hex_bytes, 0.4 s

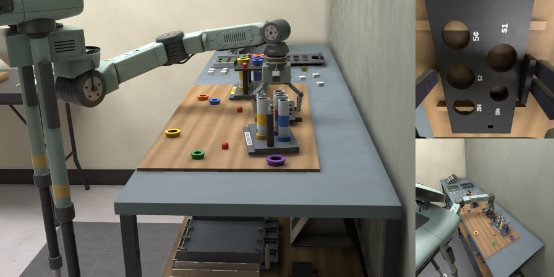R 193 477 1703, 0 100 0, -99 0 13, 120. Base. Camera 502, -1 31 95, 100 5 0

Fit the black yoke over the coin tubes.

7FD7FE81B8067FE80468C800800800
